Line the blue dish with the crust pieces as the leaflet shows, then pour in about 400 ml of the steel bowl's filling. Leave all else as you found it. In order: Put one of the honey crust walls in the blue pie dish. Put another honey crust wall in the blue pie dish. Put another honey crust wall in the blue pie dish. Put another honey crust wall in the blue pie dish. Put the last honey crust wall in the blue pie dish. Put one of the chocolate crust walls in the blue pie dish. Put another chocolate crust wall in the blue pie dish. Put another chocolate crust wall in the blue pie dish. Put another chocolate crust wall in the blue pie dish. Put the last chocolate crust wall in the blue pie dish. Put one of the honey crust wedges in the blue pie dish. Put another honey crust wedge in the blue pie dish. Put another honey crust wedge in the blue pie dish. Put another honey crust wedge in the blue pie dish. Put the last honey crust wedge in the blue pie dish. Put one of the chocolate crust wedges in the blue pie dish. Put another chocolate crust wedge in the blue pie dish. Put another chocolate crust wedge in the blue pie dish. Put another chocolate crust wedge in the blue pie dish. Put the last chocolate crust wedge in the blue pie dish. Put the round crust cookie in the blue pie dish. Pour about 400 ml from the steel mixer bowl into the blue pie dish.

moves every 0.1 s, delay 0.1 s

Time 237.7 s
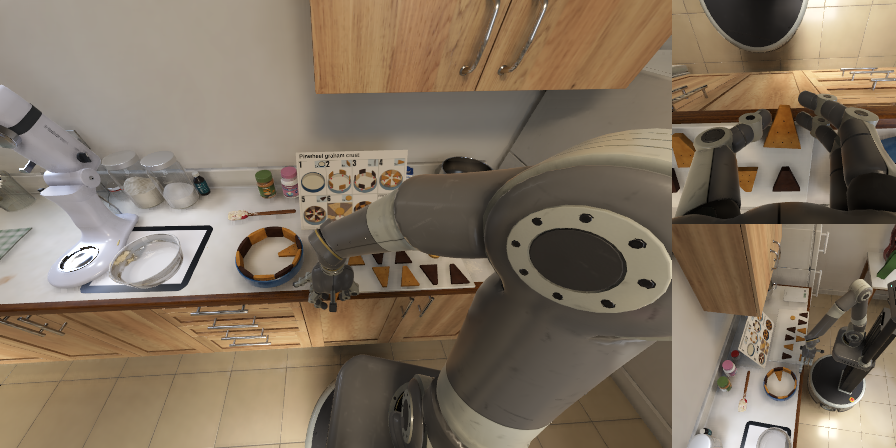C547 R498665328501600503400500503028t500473676i530525678m500525678r470620661e541525273 E511547

Rt500506498i500496499m500495498r500501499
Rt500509496i500495497m500492496r500497503
Rr500493506
R500499500t500510497i500495499m500490497r500492506
R500497500i500497500m500489497r500493505
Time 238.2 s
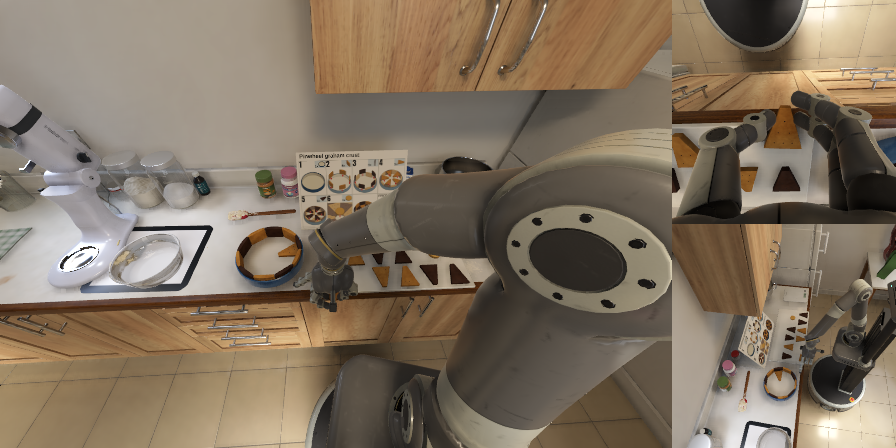C547 R498665328501600503400500503022t500477675i530516676m500523678r470617664e541525273 E511547

R500493500m500488497r500495503
R500487500i500498499m500487496
R500482500t500509497i500498499m500486495r500501499
R500481500m500485495
R500483500
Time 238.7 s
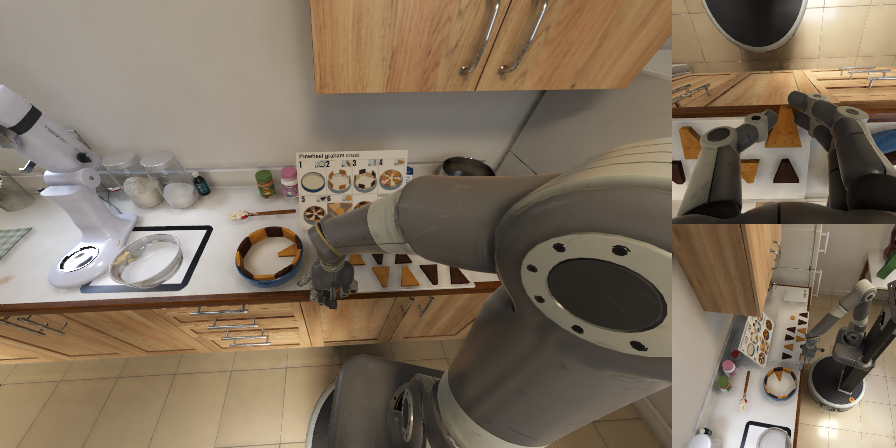C547 R498659328500600503400500503021t500479675i530513675m500524678r470603673e540524267 E511547

R500490500
hold
hold
hold
hold
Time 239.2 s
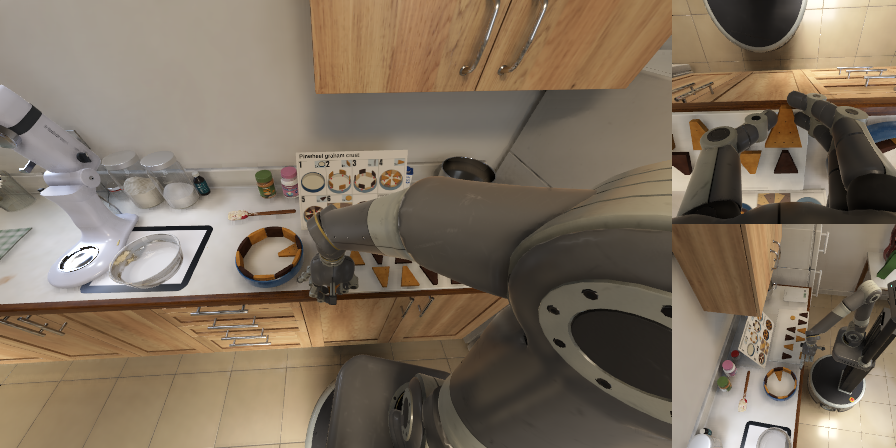C547 R498655328501600503400500503021t500479675i530512675m500524678r470603673e539523262 E511547

Rr500503498
hold
hold
hold
Rr500503498
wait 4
R496489503500500501500
R490481509
R478485519499499500500
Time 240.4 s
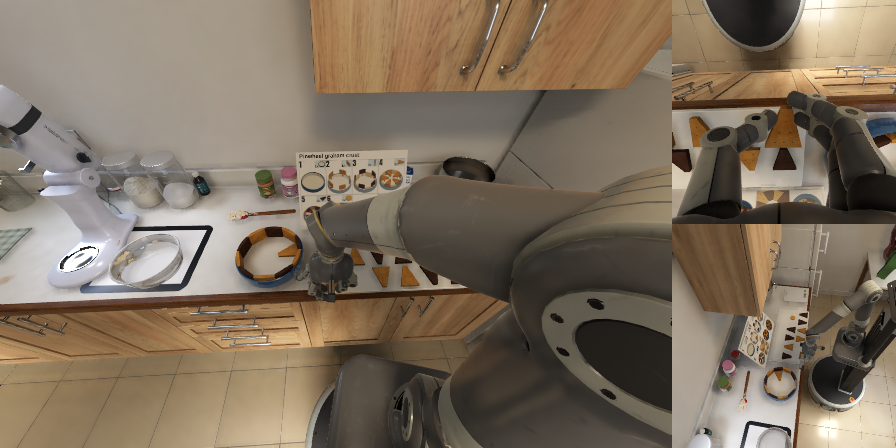C547 R496652329500600503400500504021t500479675i530512675m500524678r470601674e539523261 E511547

R465494531498498501500
R458500538
R456500537499498501500
R455500536499498502500
R455500538499498502500
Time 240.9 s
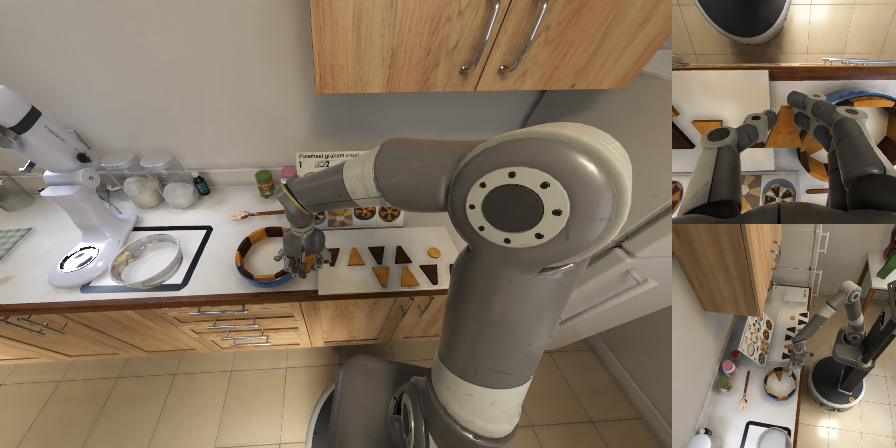C547 R476649347498600499400498500021t500479675i530512675m500524678r470601674e540529287 E511547

R455500539499498502500
R455500537499498502500
R455500536499498502500
R458500536499498502500
R466503529
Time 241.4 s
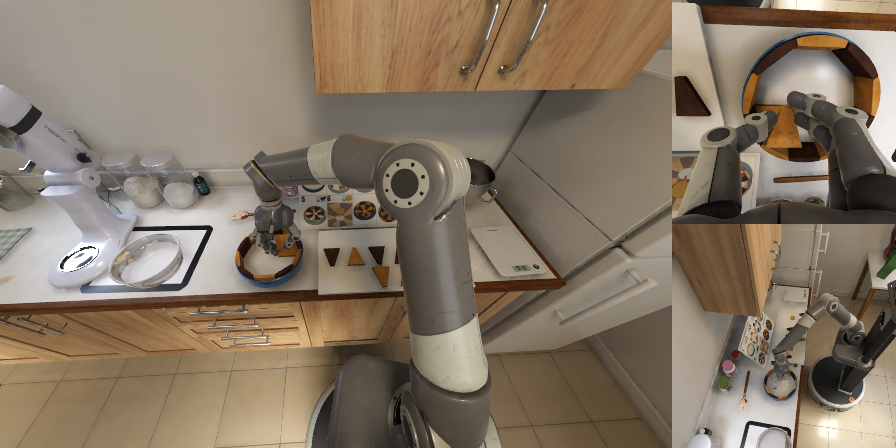C547 R451649368496600495400496497021t500479675i530512675m500524678r470601674e529545312 E511547

R476506520500499502500
R487505511
R496505505
hold
hold
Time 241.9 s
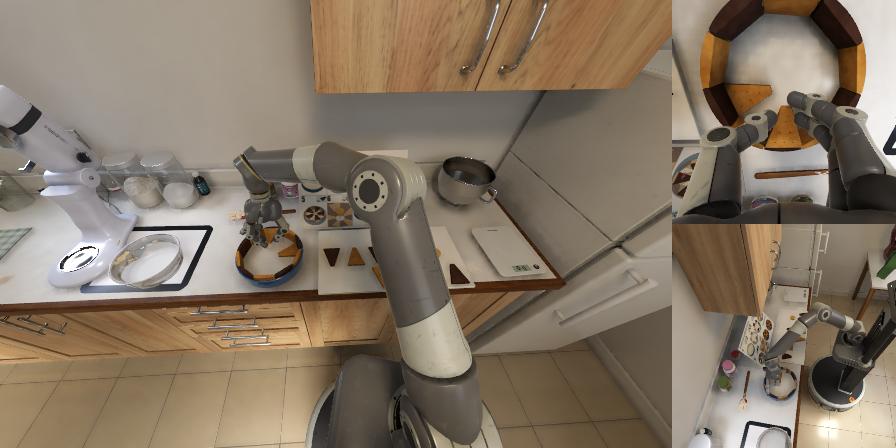C547 R442652376495600494400494496021t500479675i530512675m500524678r470601674e520556321 E511547

hold
R500500500
hold
hold
Rr500503498
hold
hold
Rr500503498
hold
hold
Rr500503498
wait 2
Rr500503498
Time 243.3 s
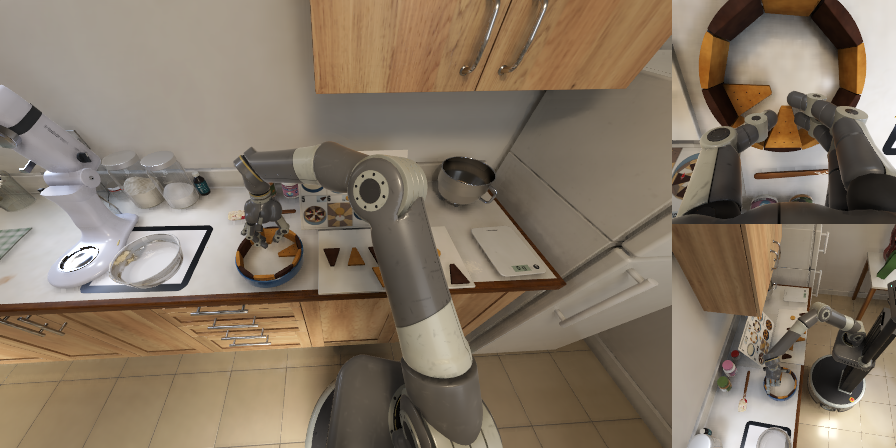C547 R442652376494600495400494496021t500479675i530512675m500524678r470597677e520555321 E511547

hold
Rr500503498
Rr500503498
hold
Rr500504498
Rr500504498
hold
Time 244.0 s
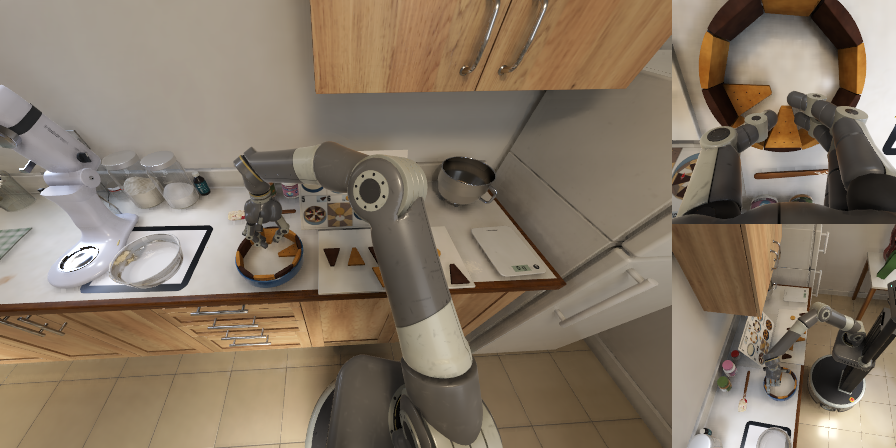C547 R442652376494600495400494496021t500479675i530512675m500524678r470594679e520555321 E511547

hold
Rr500503498
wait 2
Rr500504498
Rr500504498
hold
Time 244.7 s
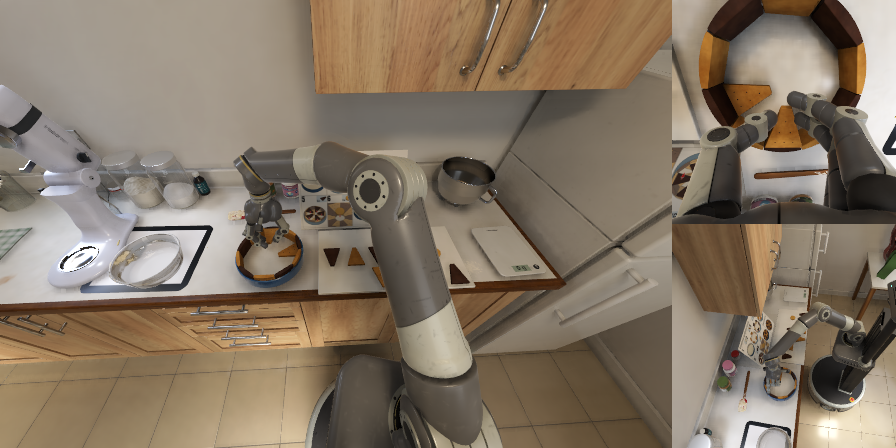C547 R442652376494600495400494496021t500479675i530512675m500524678r470592679e520555321 E511547

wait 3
Rt500500501i500505503m500497499r500531478
Rt500505499i500502502m500494498r500528481
Rt500510497i500497500m500490497r500519487
Rt500512496i500494498m500489497r500503498
Ri500494498m500488496r500498502
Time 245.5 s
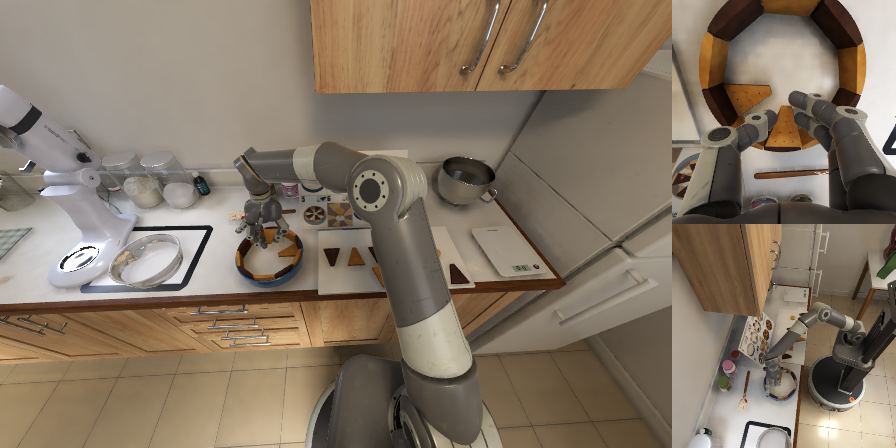C547 R442652376494600495400494496021t500479675i530513676m500524678r470614666e520555321 E511547

Rt500511496m500486496r500497502
Rt500510497r500497502
Rt500509497m500486496r500497502
R501500500500500501500t500508497i500501500m500488496r500496502
R502501501497500506500t500507498i500502501m500488497r500496502
